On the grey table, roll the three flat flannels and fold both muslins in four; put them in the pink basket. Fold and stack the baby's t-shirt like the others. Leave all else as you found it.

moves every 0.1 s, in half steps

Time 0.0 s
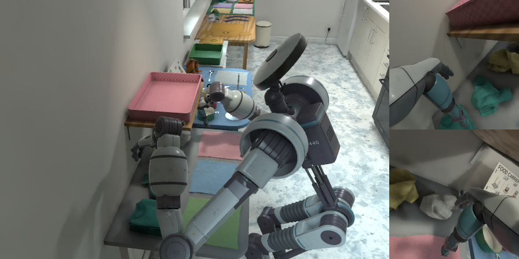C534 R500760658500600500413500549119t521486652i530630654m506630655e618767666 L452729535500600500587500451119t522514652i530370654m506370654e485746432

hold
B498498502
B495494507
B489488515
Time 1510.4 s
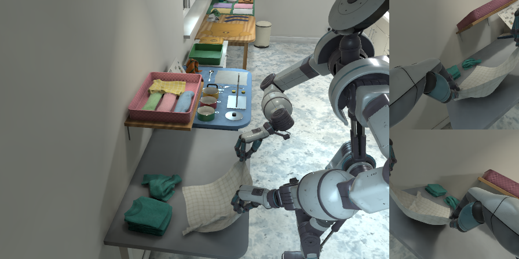C534 R555742556471594485405469492000t520549654i529564655m506560653e610713682 L544742479477595522590530467000t521451654i531438655m507441654e622621386

R478458498499500482500t505534485e459480493 L478460498497500484500
R478458498499500482500e459478493 L480460497497500484500
R478460498499500482500e459476491 L480460497497500482500e460420529
R478462498499500482500e461476491 L478460500497500482500e445406540
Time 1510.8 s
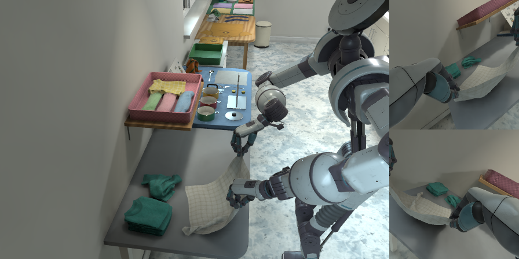C534 R551734556483597484402481493000t520549654i529564655m506560653e602709681 L541734478488597520592518466000t521451654i531438655m507441654e617607390

R478460500499500482500e461476491 L478460502497500482500e437398552
R480460499499500482500e463476491 L478460502497500484500e440398558
R482458497499500484500e463476491 L482460499497500484500e446400564
R484458497499500484500e465476488 L484458499497500484500e455404567
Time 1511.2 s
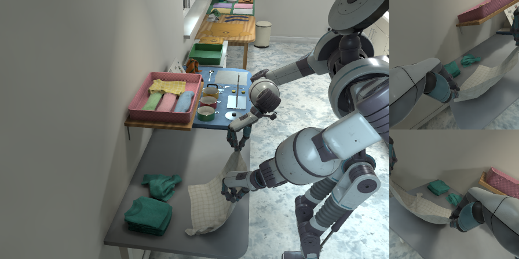C534 R548726555494598483401493493000t520549654i529564655m506560653e595704679 L537726478499598518594507466000t521451654i531438655m506441654e605587401

R488458497499500486500e465478488 L488458497497500484500e466412564
R492456497499502488500e467478488 L490456497497500488500e480422558
R494454496499502488500 L494456496497500490500e492430553
R496454496499502488500 L496454496497500490500e497434550
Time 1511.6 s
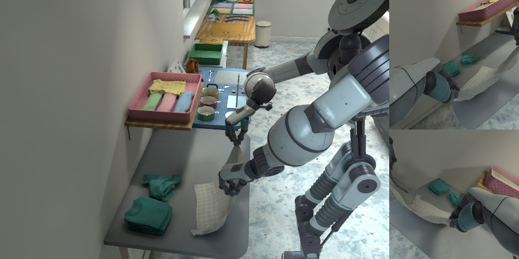C534 R546717555503598483400502494000t520549654i529564655m506558652e588700676 L536717478507598516594498466000t521451654i531438655m506441654e600571413

R498454496499500490500 L498456496497500488500e501440548
R496452496499500490500 L496452498497500488500e509444543
R498454498499500490500 L498456498497498488500e513450539
R498454496499502488500 L498454498497498490500e516454535
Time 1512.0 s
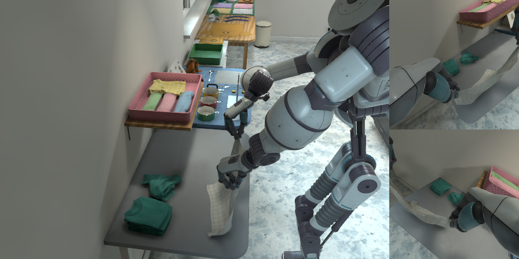C534 R546708554510598482401509494000t520550654i529564655m506558652e582696673 L535708477515598514594490467000t521451654i531438655m506440654e602559422

R498454496499502490500 L498454498499500490500e520458531
R498454496499500490500 L498452498499500490500e522464525
R498456496499500488500e468458494 L498456496497500488500e523470520
R498452496499500488500e462436503 L496454496497498490500e529474514
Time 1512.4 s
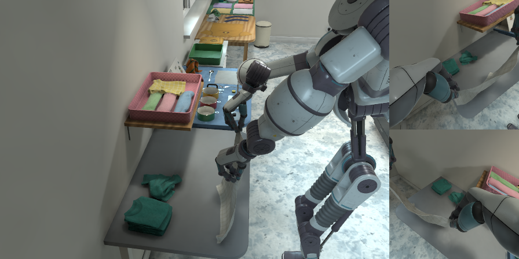C534 R546699553517597481402516494000t520550654i529564655m506559653e577690671 L535698476522597513593483467000t521451653i531438655m506440654e606552427

R498454498499500490500e463424509 L498456496497498490500e529482508
R498454498499500490500e469422510 L498454498497500488500e530486500
R498452496499502488500e470420508 L498452498497500488500e530492494
R498456496499502488500e476426508 L498456496497500490500e527496490
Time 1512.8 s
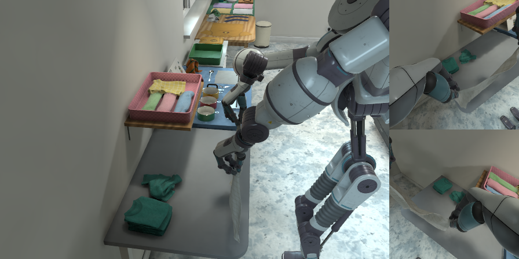C534 R546689553524595481403524495000t520550654i529564655m506559653e570674673 L535689476529595512592476468000t521451653i531438655m506440654e612548428

R498472498e486452505 L498474496e518500493
hold
hold
L500500502
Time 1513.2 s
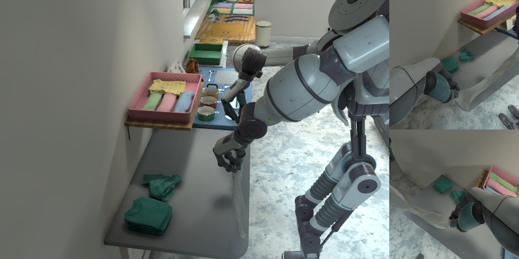C534 R546687553526595481403526495000t520550654i529564655m506559653e568668673 L535687476530595511591475468000t521451653i531438655m506440654e615548427

hold
hold
hold
hold
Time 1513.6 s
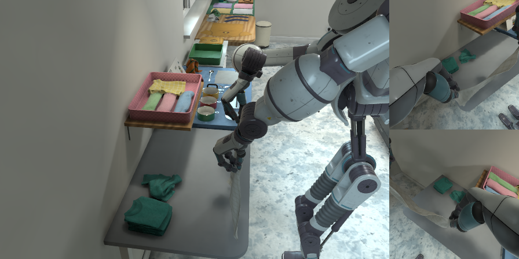C534 R546687553526595481403526495000t520550654i529564655m506559653e568668673 L535687476530595511591475468000t521451653i531438655m506440654e615548427

L500500500
hold
hold
hold
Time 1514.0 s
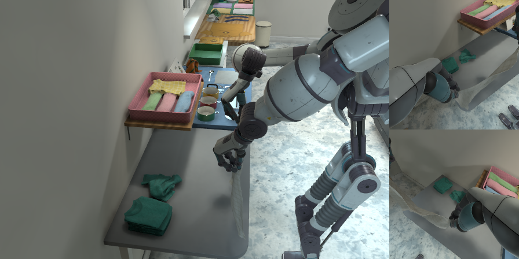C534 R546687553526595481403526495000t520550654i529564655m506559653e568668673 L535687476530595511591475468000t521451653i531438655m506440654e615548427

hold
hold
hold
hold
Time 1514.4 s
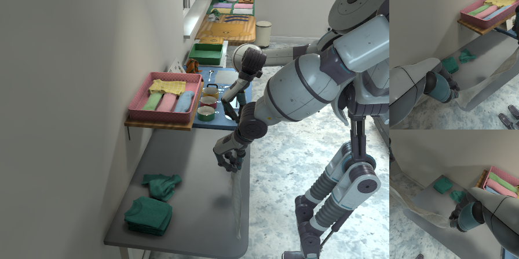C534 R546687553526595481403526495000t520550654i529564655m506559653e568668673 L535687476530595511591475468000t521451653i531438655m506440654e615548427

hold
hold
hold
hold
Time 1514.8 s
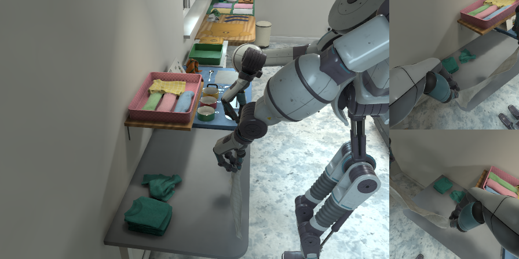C534 R546687553526595481403526495000t520550654i529564655m506559653e568668673 L535686476530595511591475468000t521451653i531438655m506440654e615548427

hold
hold
hold
hold
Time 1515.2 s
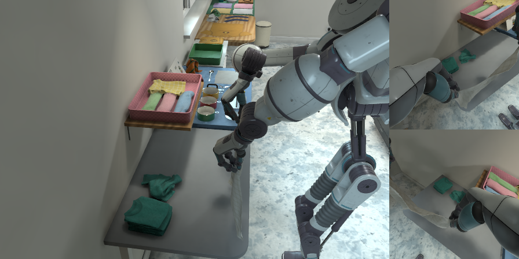C534 R546687553526595481403526495000t520550654i529564655m506559653e568668673 L535687476530595511591475468000t521451653i531438655m506440654e615548427

hold
hold
hold
L500502500
R498510500500500502500 L498512500
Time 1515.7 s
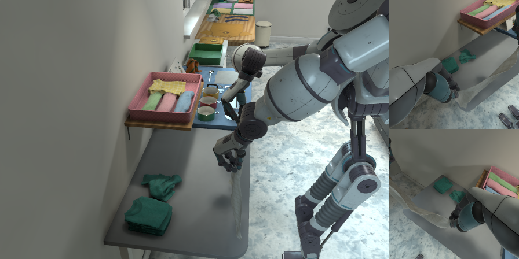C534 R546687553526595481403526495000t520550654i529564655m506559653e568668673 L535687476530595511591475468000t521451653i531438655m506440654e615548427

R496522502500500504500 L496522500502498502500e487514489
R494530502500500504500 L494528500502498504500e485518487
R492528501500500504500 L494528498502500506500e485516491
R494528500500500504500 L494528498e480512495
